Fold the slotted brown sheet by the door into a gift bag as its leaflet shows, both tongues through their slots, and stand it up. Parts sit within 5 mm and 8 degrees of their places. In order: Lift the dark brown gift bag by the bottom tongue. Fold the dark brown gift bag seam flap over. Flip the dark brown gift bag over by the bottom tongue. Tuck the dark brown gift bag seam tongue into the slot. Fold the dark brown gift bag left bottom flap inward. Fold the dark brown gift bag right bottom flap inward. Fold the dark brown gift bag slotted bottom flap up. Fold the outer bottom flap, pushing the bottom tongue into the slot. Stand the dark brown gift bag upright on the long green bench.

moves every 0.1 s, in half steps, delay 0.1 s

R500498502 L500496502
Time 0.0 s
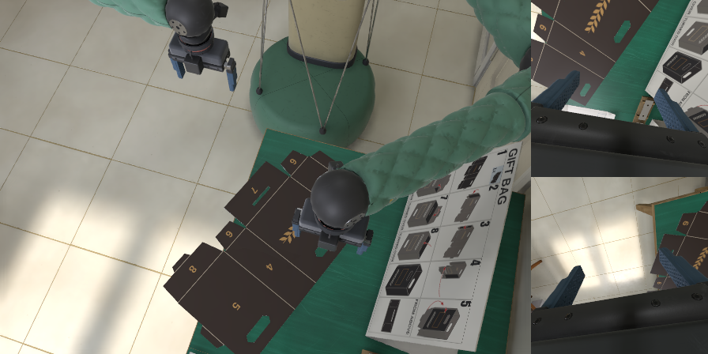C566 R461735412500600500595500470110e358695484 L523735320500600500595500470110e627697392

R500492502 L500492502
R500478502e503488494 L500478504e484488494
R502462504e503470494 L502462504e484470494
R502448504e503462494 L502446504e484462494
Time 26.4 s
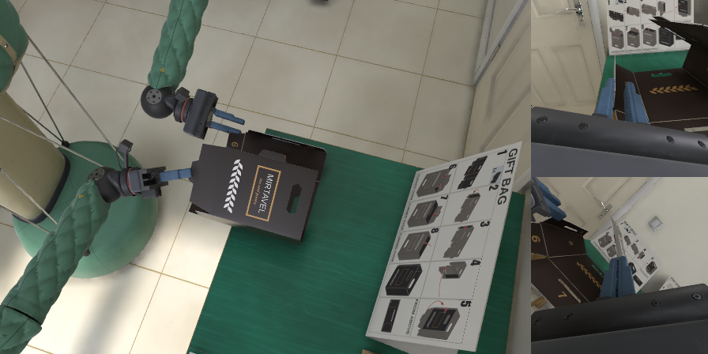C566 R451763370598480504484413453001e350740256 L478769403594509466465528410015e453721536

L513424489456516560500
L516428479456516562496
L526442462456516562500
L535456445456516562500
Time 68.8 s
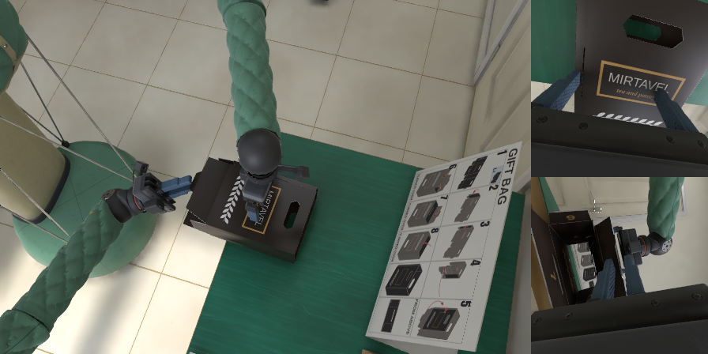C566 R450770367592462511461409515016e353738257 L491773359500600499465499406109e467716484

R484498502508504523500
R489492505516506540500e491486487
R495484510521508554500e501478486
R499482512522508560500e509472487
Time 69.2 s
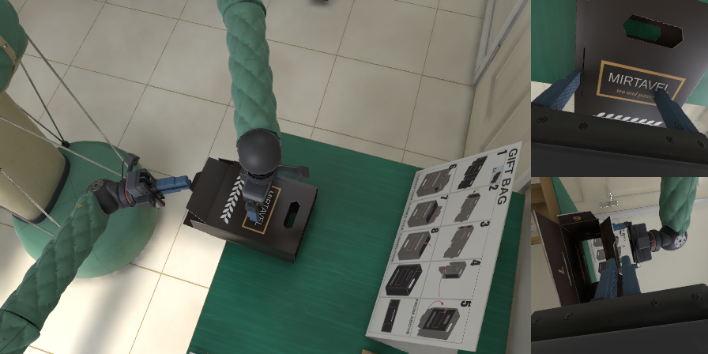C566 R447769368599488505488401505009e351735254 L491773359500600499465499406109e467716484

R497484514522508560500e519470490
R495484512517506548500e535460491
R495490510511504533500e543456494
R498494504504502517500e530468497
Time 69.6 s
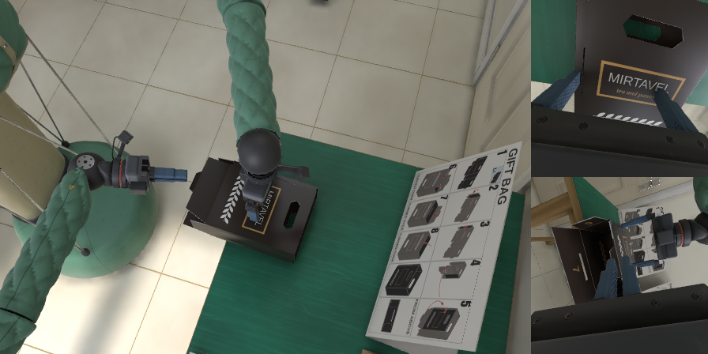C566 R447766370598520501520402493009e354730253 L491773359500600499465499406109e467716484

hold
hold
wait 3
R502500502
hold
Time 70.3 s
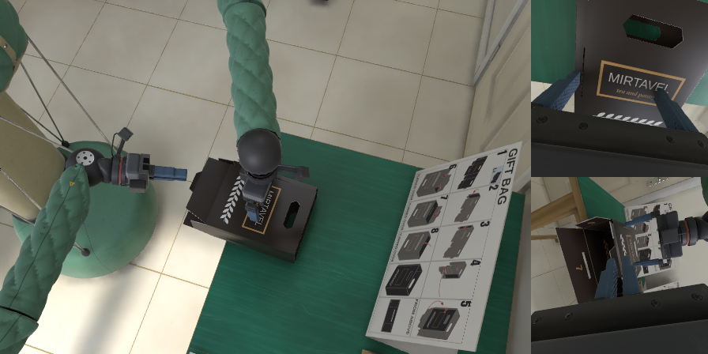C566 R447766370597525501525404492009e358726252 L491773359500600499465499406109e467716484

R500498502
hold
hold
R506498499500500504500e514484499
R512498497501500508500e524472500
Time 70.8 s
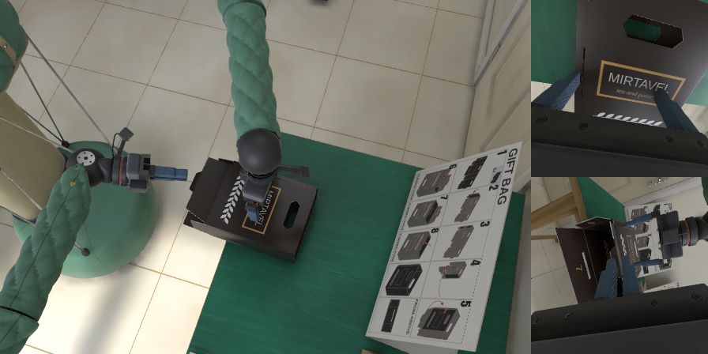C566 R447766370597525501525404492009e358726252 L491773359500600499465499406109e467716484

R515500495e524470500
R515502495e522474500
R515506495e524478504
R514510497e524480504
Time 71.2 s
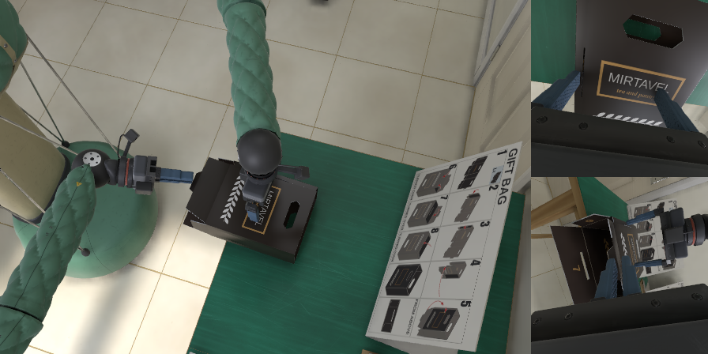C566 R450767368596528501528405491009e362721252 L491773359500600499465499406109e467716484

R517510496e524480504
R518508496e522480504
R521506494e516486504
R521504494500500502491
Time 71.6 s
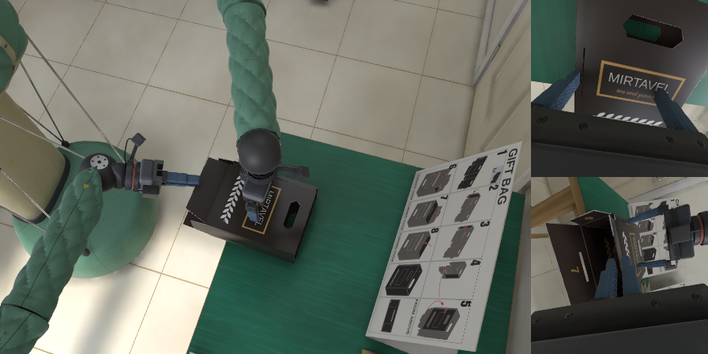C566 R454769367596528501528405491009e366717252 L491773359500600499465499406109e467716484

R514502497
R506498501
R500498502
hold
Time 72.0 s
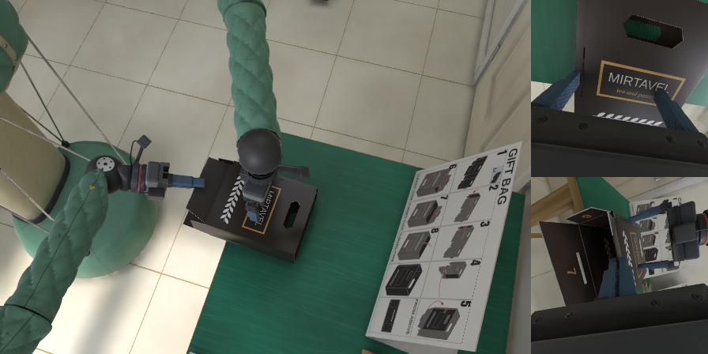C566 R456770366596529501529405491002e367716252 L491773359500600499465499406109e467716484

hold
hold
hold
R500498502498500498534
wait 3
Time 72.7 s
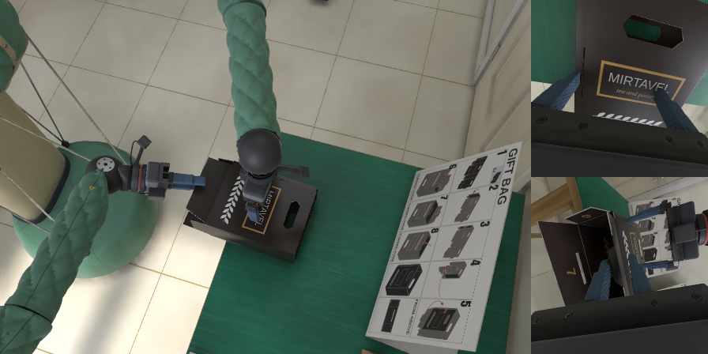C566 R456770366596528501528405491036e367716252 L491773359500600499465499406109e467716484

hold
hold
R493496505
R481492508
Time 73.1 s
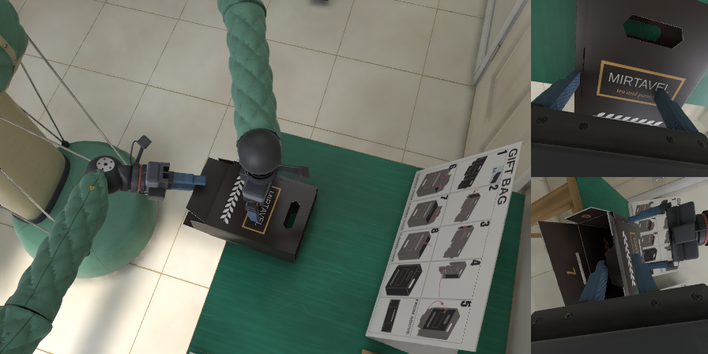C566 R456770366596528501528405491036e367716252 L491773359500600499466499406109e467716484

R466490515500502500464
R457490524498504500500e513510511
R464504535494514495500e552520539
R486526545491526489500e581552576
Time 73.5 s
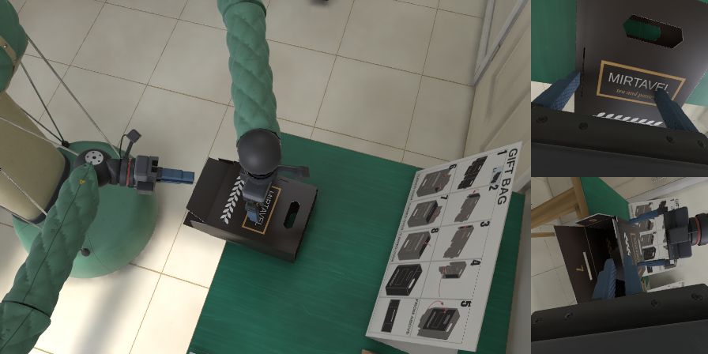C566 R449769369596528498528404491003e368717253 L491773359500600499466499406109e467716484

R503542557487534485500
R512548563487540485500
R524540567489534487500
R543526573493522491500
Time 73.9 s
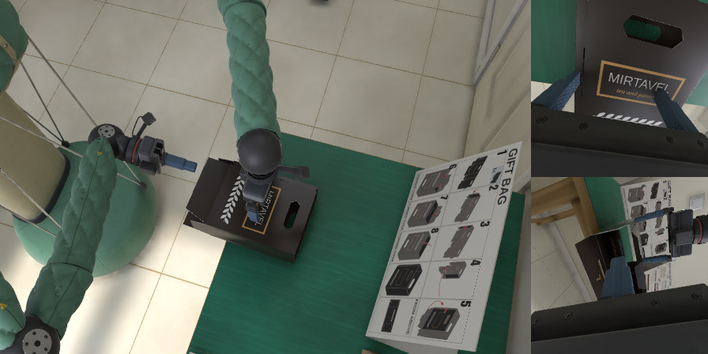C566 R450778381595517473516402494000e384733273 L491773359500600499466499406109e467716484

R558510560496510496500
R567500535
R558498502
R537498467
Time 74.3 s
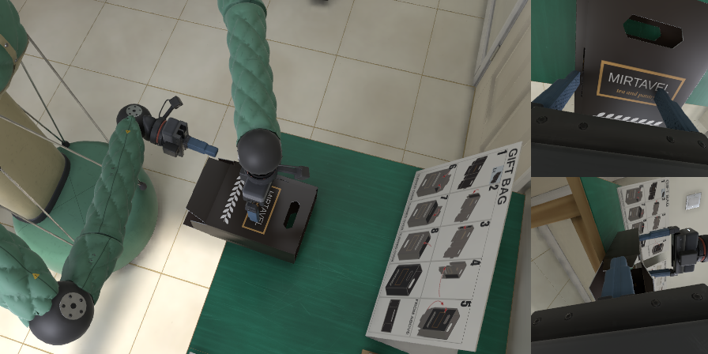C566 R463780391593514465513401495000e394742290 L491773359500600498466498406109e467716483

R520498444
R514496441
R517498447
R528498463
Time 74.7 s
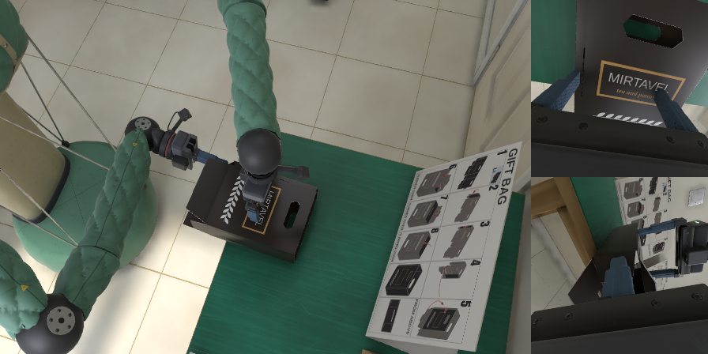C566 R468780380593514466513401495000e392737283 L491773359500600498466498406109e467716484

R532498477e505482490
R530498485
R521498492
hold
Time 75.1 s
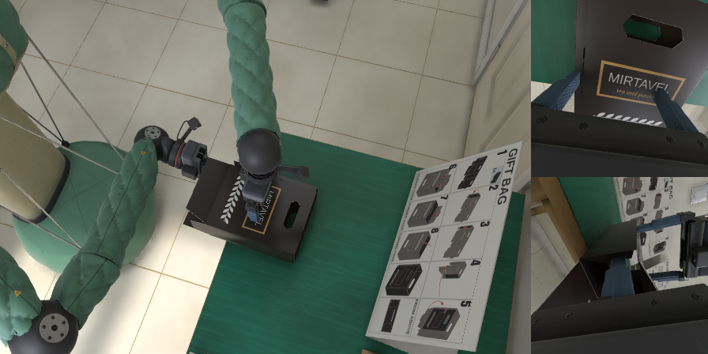C566 R475780375593514466513401495000e391733279 L491773359500600498466498406109e467716484

R492498503
R471498509
R448498513
R426498515
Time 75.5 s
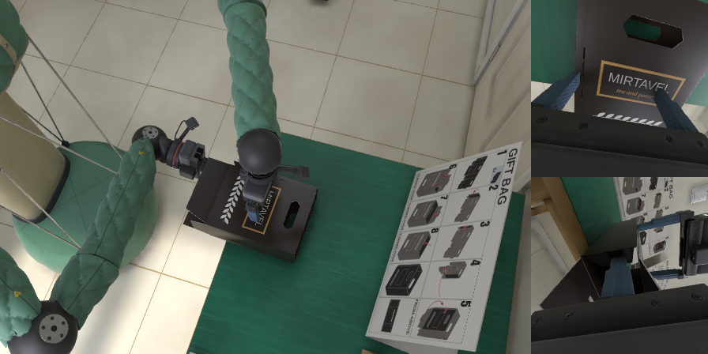C566 R471780376593514466513401495000e391734279 L491773359500600498466498406109e467716484

R418498496
R426498459
R431498423
R439498402e428460419
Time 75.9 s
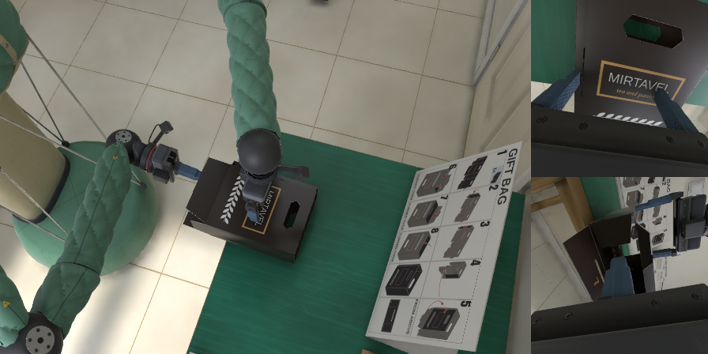C566 R455780371593514466513401495000e384736274 L491773359500600498466498406109e467716484

R446498396e425454420
R454496397e421452424
R471498407e430454437
R503496428
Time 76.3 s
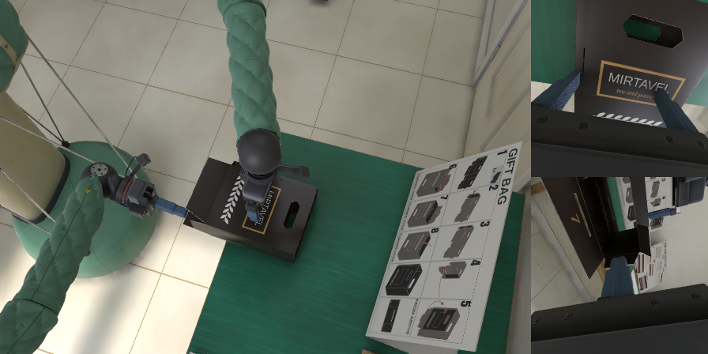C566 R444780349593514466513401495000e367727257 L491773359500600499466499406109e467716484

R530498461
R544498502
R549498529
R548498539
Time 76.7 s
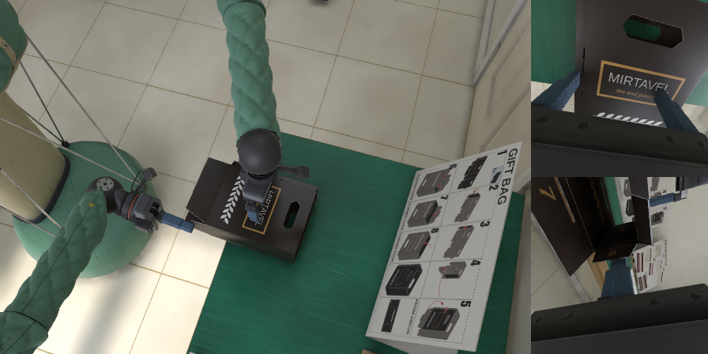C566 R451780343593514466513401495000e363721252 L491773359500600498466499406109e467716484

R547496531
R545496512
R540496498
R533498495
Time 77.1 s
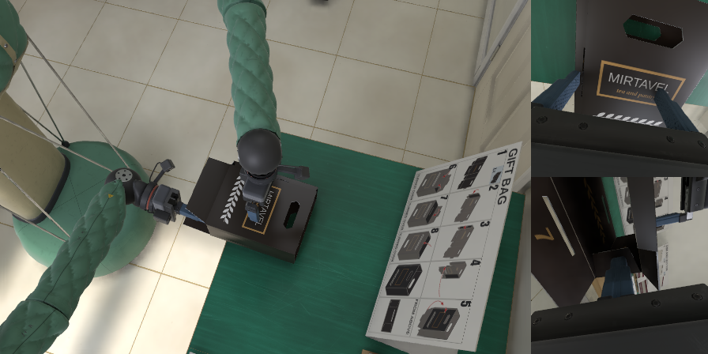C566 R461780347593514466513401495000e370723257 L491773359500600499466499406110e467716484

R520498496
hold
R496498502
R483498508
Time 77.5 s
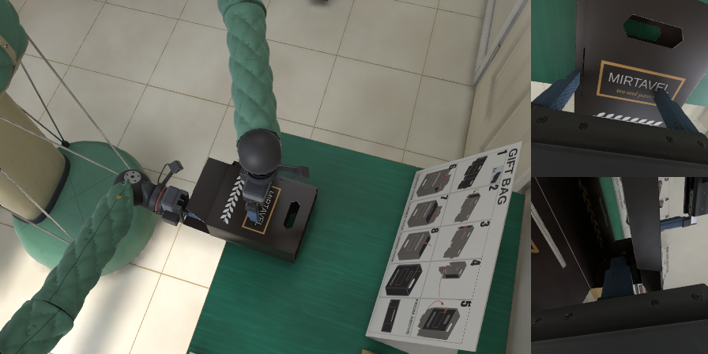C566 R464780346593514466513401495000e372723258 L491773359500600499466499406110e467716484

R468498519e505506507
R449498527
R438498536498500498540
R435500544497502494540
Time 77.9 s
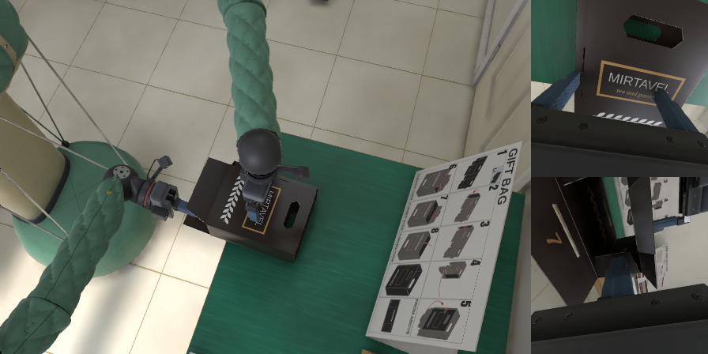C566 R456780350593514466513401495000e371724258 L491773359500600499466499406110e467716484

R442500555495502485540
R451500566490500475540
R463502567489500469540e537550558
R472508564489500469540e532552559
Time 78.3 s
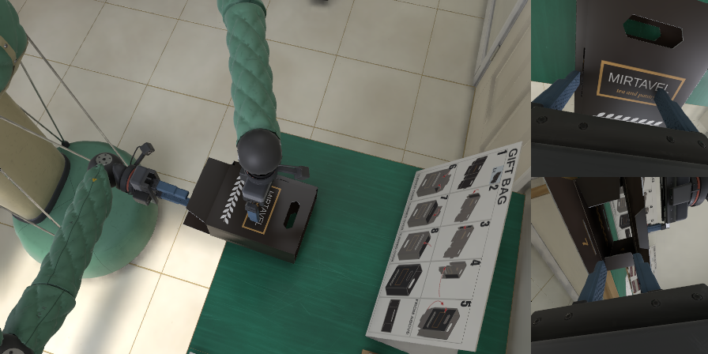C566 R445780362594500465500400500050e373733265 L491773359500600498466499406110e467716484

R481510548490500475530e508554545
R489510529493500485500e487546527
R495508514497500492500e487528513
Re493510505
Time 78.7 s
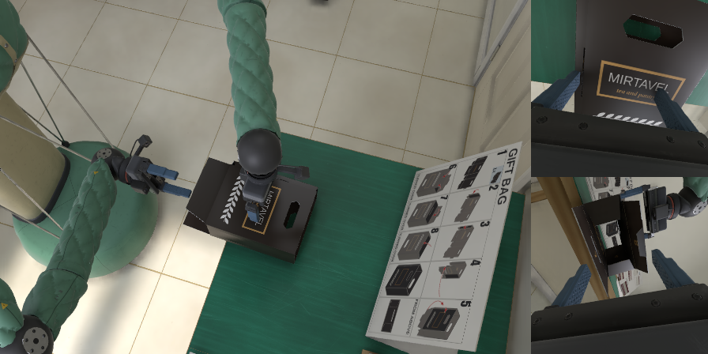C566 R442783371592484466485401506090e376744274 L491773359500600499466499406110e467716484

R500500502
hold
hold
R510496497
R523494492
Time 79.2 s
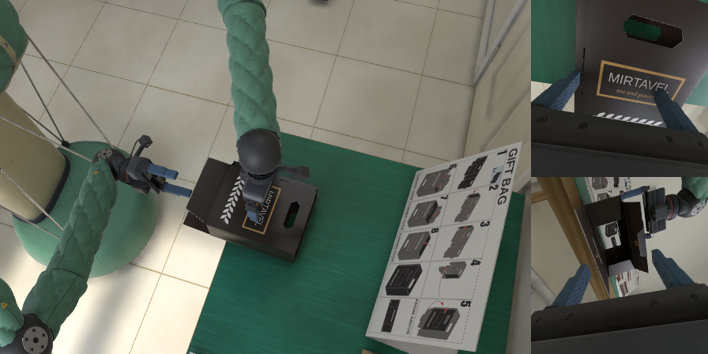C566 R442783371592483466484402506090e375746275 L491773359500600498466498406110e467716484

R535488487
R538480486
R535468487
R533460489498500500470
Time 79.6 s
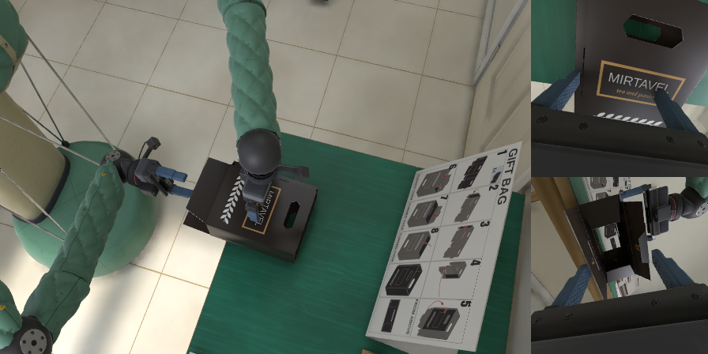C566 R448781368592483466484402506090e376743274 L491773359500600499466499406110e467716484

R535460487
R542468486e517470490
R544480486
R541488488
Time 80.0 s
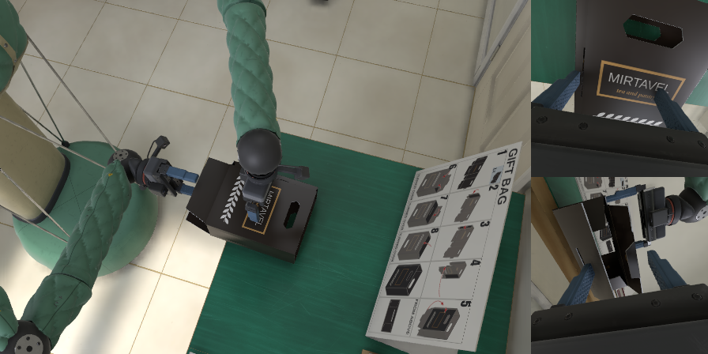C566 R456774365592483466484401506068e378737271 L491773359500600498466499406110e467716484

R529496491
R519498494
R508500497
hold
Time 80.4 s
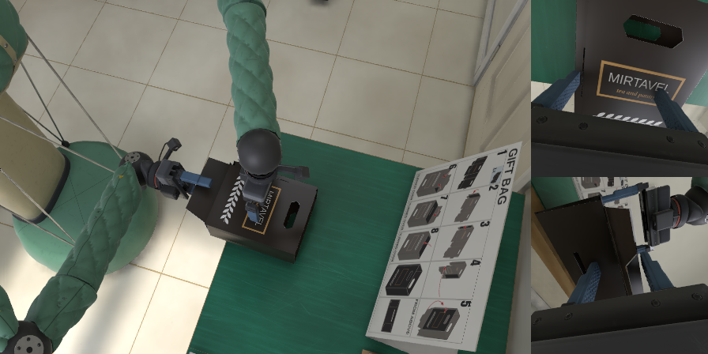C566 R463773363592482466484402506060e380735270 L491773359500600498466499406110e467716484

hold
R500498500500500500485
hold
hold
hold
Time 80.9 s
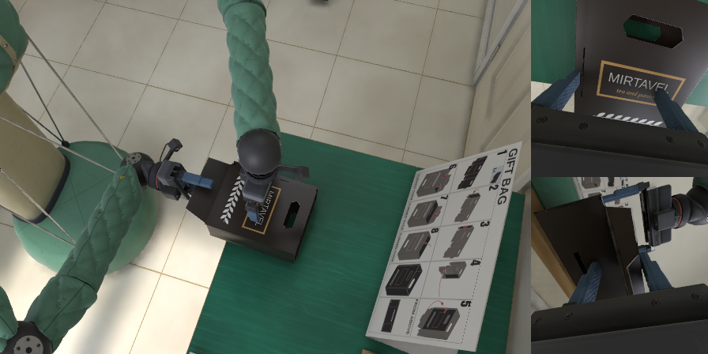C566 R463773363592483466484402506046e380735270 L491773359500600498466499406110e467716484

R500498502
R500506502
R500516502
R500526502
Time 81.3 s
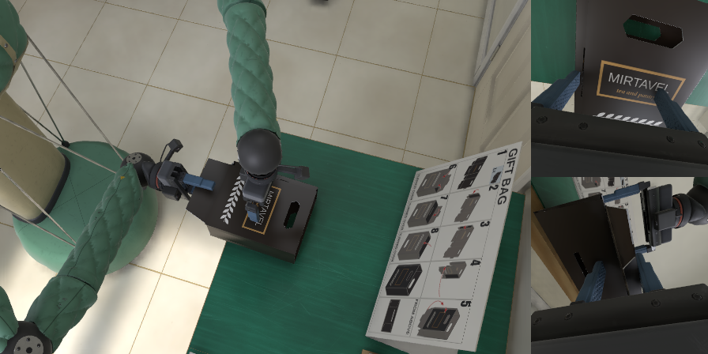C566 R463774363592482466484402506044e380735270 L491773359500600498466499406110e467716484

R502530502
R500530502
R498528502
R496530504e503510510
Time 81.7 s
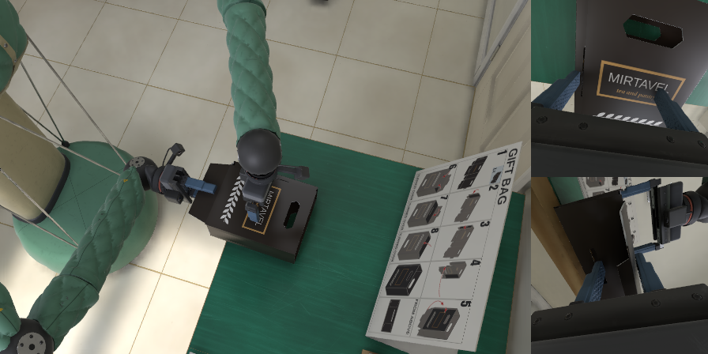C566 R464779363592482466483402506046e379738272 L491773359500600498466499406110e467716484

R496536502e503512510
R500528502
R502522500
R506512499
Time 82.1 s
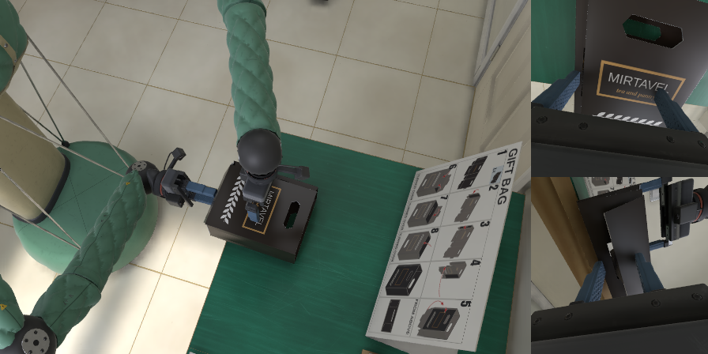C566 R463786363592482466483402507045e379740274 L491773359500600498466498406110e467716484

R508506499
R510502497
R510498497
R508498499
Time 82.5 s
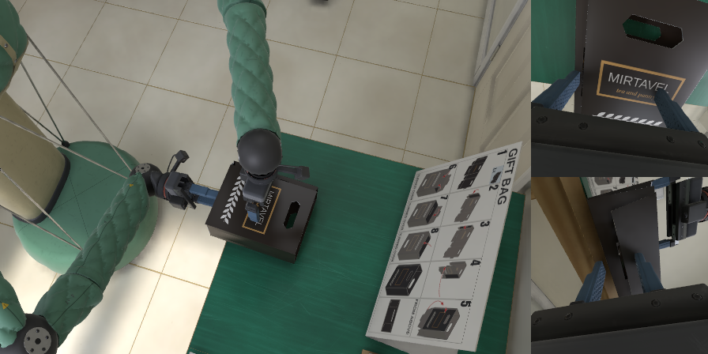C566 R465788362592482466483402506045e379741275 L491773359500600498466498406110e467716484

R506496499
hold
hold
R498498502
R489500505
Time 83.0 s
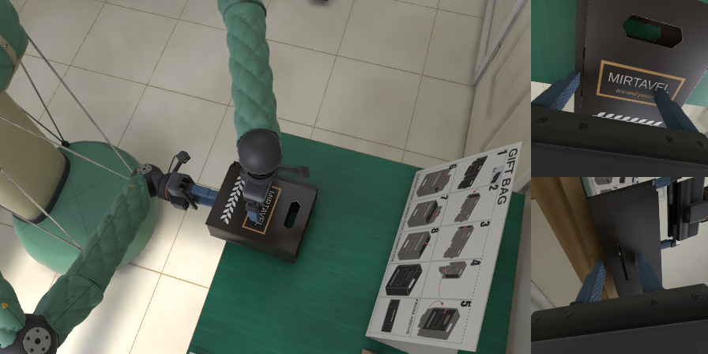C566 R466788362592482466483402506044e379741275 L491773359500600498466498406110e467716484

R473504511
R458504516500500502526
R449502509e490508499 L498506504
R444496499e485500488 L500496504
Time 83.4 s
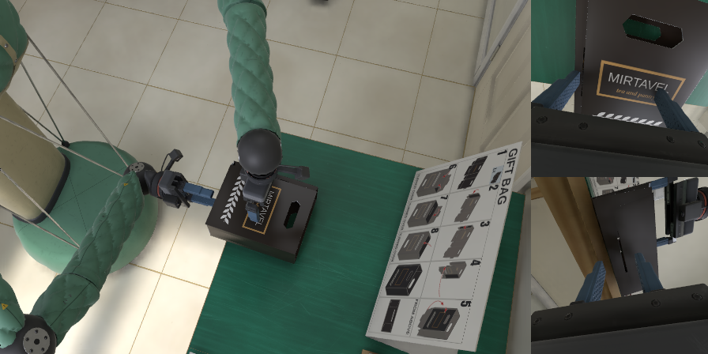C566 R459789364592483466484401506046e377743275 L491773359500600498466498406110e467716484

R439490484 L508482503500500504500
R434484472 L524468502501500506460
R433482463 L550468503503500510460
R437482466 L574478501506500517460
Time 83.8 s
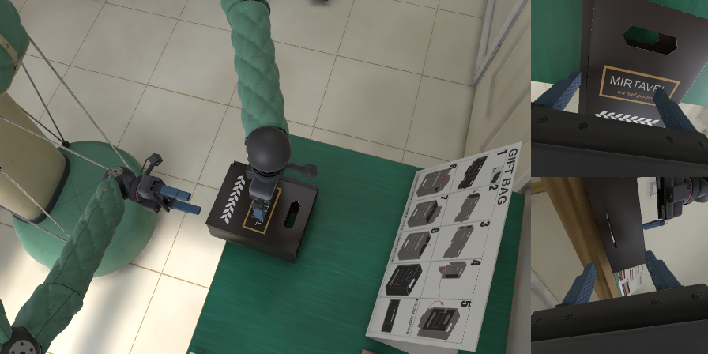C566 R446787359593483466485401506070e371741269 L495769359496600499466498406096e468715483

R452486473 L594488503508500521460
R471490483e485488485 L602492502510500523460
R487494493e499492494 L600498506510500523464
L590504505508500521500
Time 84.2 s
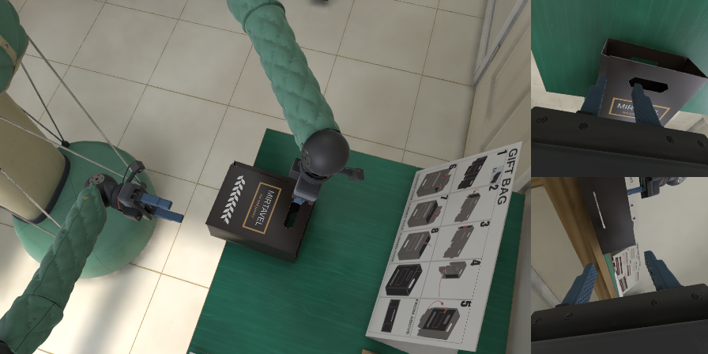C566 R438785354593483466484401506070e364739263 L515767359480598506466499406028e469710472

L563524510508500519500
L533542513508500517500
R498498504 L510560517507500515500
R498498504 L494566518505500513500
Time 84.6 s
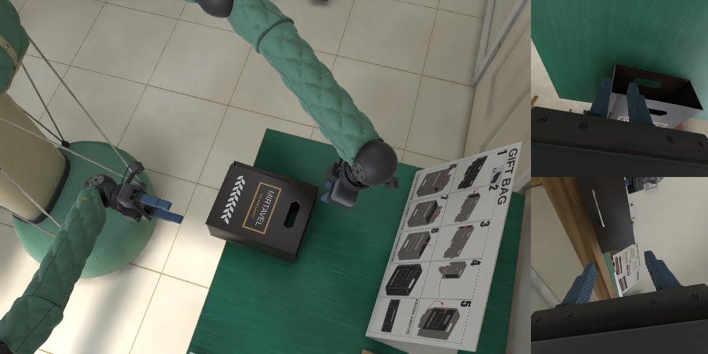C566 R437785353592483466484401506070e364738262 L527774360465593511466499406024e468708455

L490556515505500509500
L493534509504500504500
L495516506
hold
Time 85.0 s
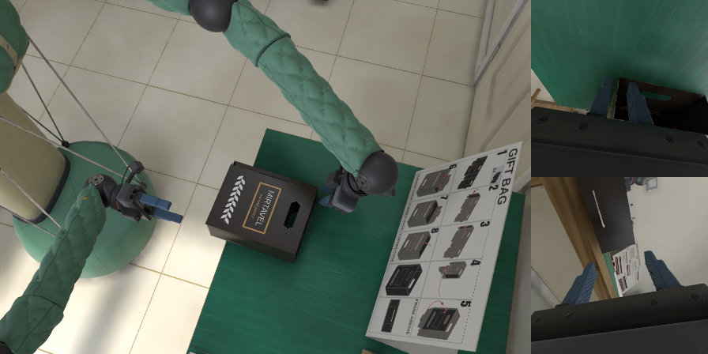C566 R437785354592483466484401506070e364738263 L526785362460590514466499406024e465713449

hold
hold
L492500503
L485504505e496500482
L479510508500502500500
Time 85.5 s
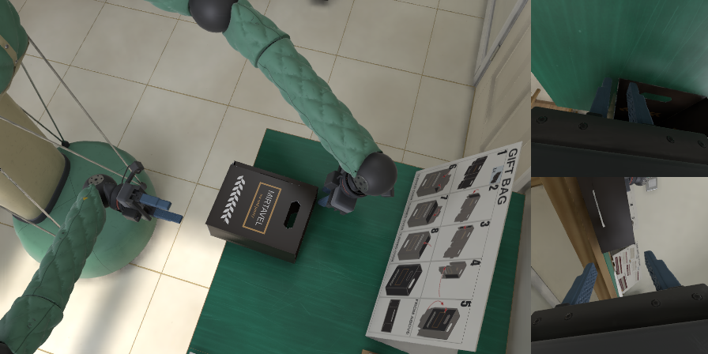C566 R437785354592483466484401506070e364738263 L525785363460590514466500406024e465713450

L477510510
L477512512
L481508510
L483506506
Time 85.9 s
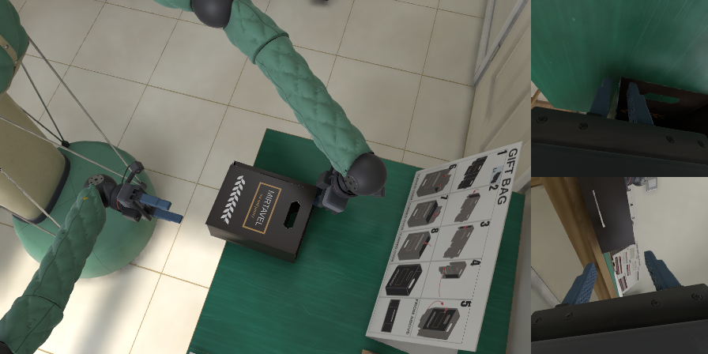C566 R437785354592483466484401506070e364738263 L521788364460591514466500406024e465715454

L487502505500500500476
hold
L498498504
hold
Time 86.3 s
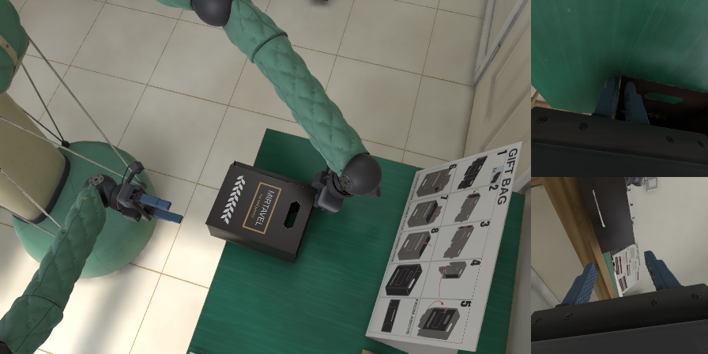C566 R437785354592483466484401506070e364738263 L519789365460591515465500406006e465717456

L498496504
L498488504498500496500
L498476502497500492500
L500456500493500485500
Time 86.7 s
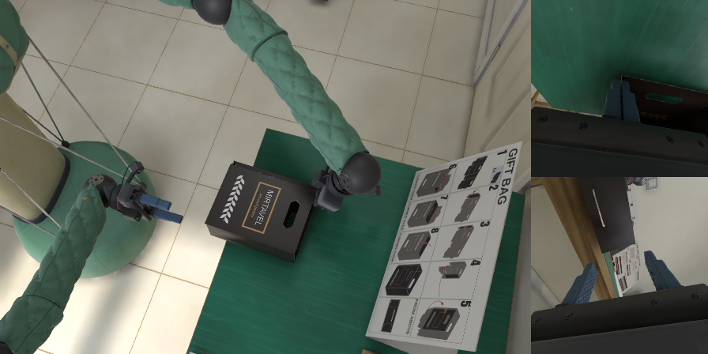C566 R437785354592483466484401506070e364738263 L520788365462591514466500406001e465717458

L502438500492500479500
L504424502489500471500e517468548
L506412499486500462500
L504414500484500458500
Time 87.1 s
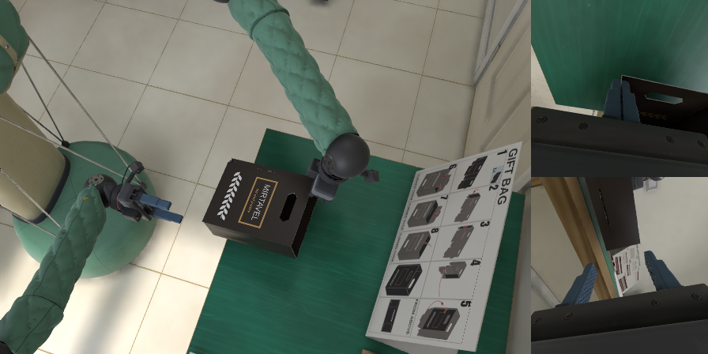C566 R437785354592483466484401506070e364738263 L520775364480598508465500406001e468712469

L502414500482500456500
L498420502482500456500
L496424502482500456500
L494428503482500454500
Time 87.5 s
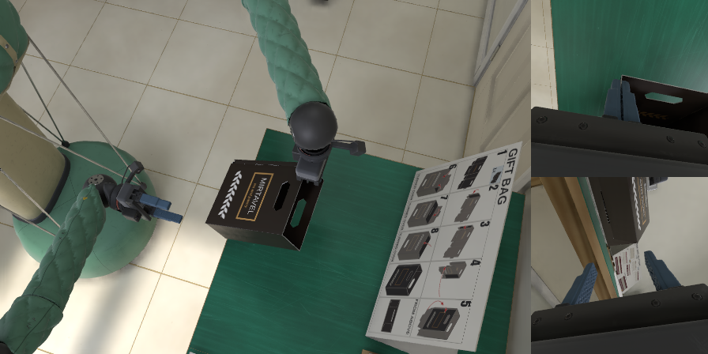C566 R437785354592483466484401506070e364738262 L521757364513599495466500406001e471705485

L491438505484500456500
L487446507484500456500
L485450507484500454500
L483458506482500454500
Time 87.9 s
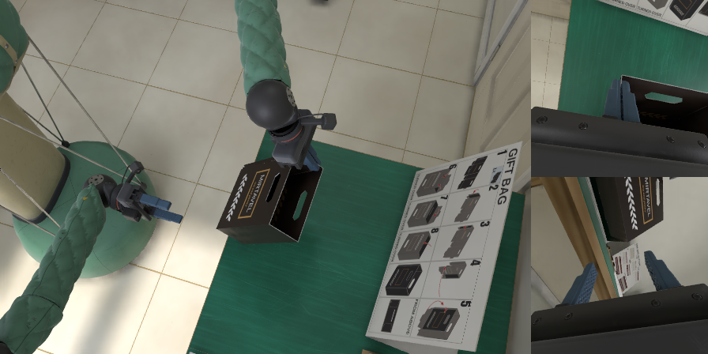C566 R437785354592483466484401506070e364738262 L519743365549585483466501406001e471701499

L483468508482500456500
L483476508484500454500
L483482508484502454500
L483490506484502458500
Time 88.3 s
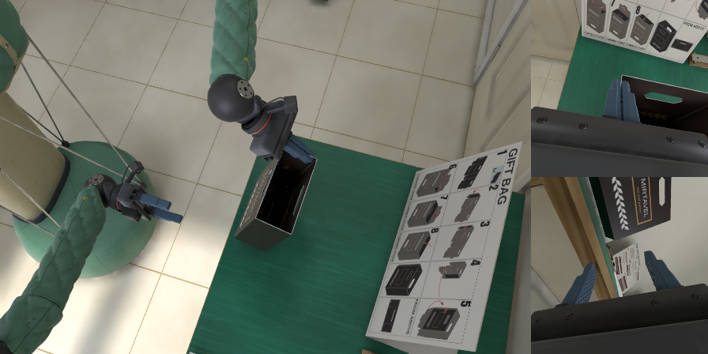C566 R437785354592483466484401506070e364738262 L516739366572565474466501406001e469703505

L487494507487500467500
L489498505490500475500
L492498503494500483500
L494498503497500492500
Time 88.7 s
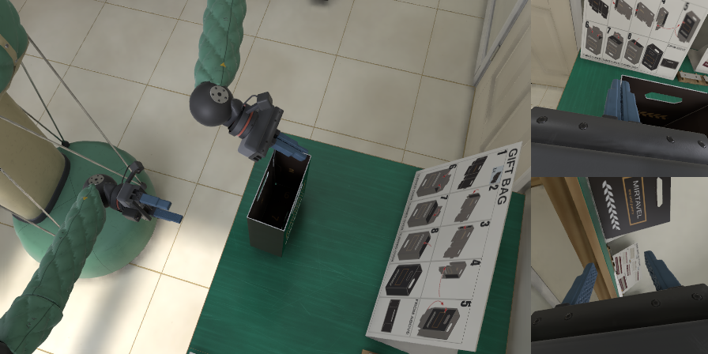C566 R437785354592483466484401506070e364738262 L513738367584544469465500406001e467708509

L498498502
hold
hold
L500502504
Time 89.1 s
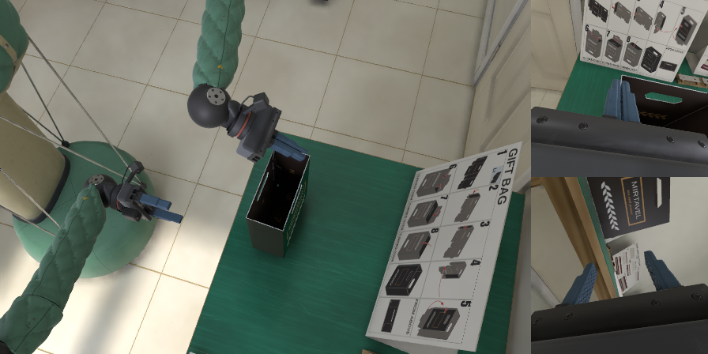C566 R437785354592483466484401506070e364738262 L513738367585542469465500406001e466710510

L500506504
L500510504
L500510502498500500500
L498508502
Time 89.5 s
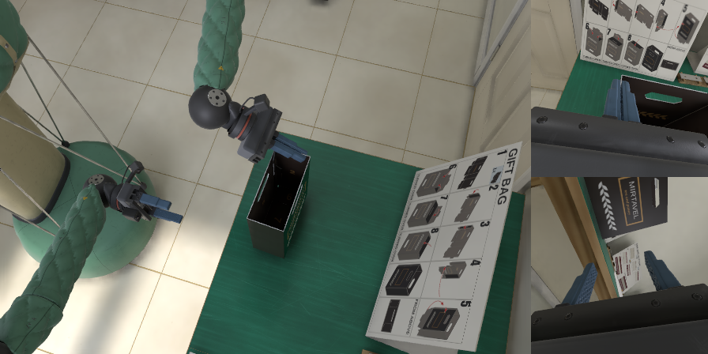C566 R437785354592483466484401506070e364738262 L513740367585543469465500406001e466710510

L498504502500500500525
hold
hold
hold
